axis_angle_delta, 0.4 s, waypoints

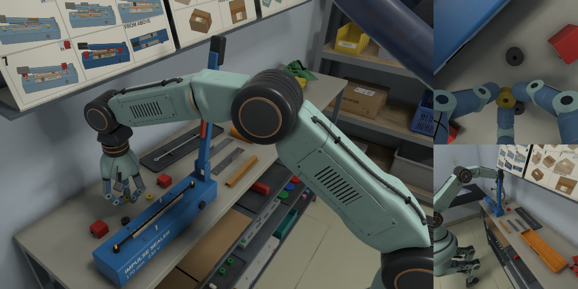R 583 128 906, 0 -1 -100, 95 32 0, 15, tips 0 -15 146, 13 8 146, -14 8 147. Base. Camera 51 494 1489, 47 -68 -57, -82 -58 1

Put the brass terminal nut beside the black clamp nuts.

position: 1.1 -1.3 -4.6; rotation: 0.00 -0.03 -1.00 19.2; gripper: 0.0; thumb: 0.0 0.8 -0.4; index: -0.9 -0.3 -0.4; middle: 1.2 -0.8 -0.7
base: 0.0 0.0 0.0
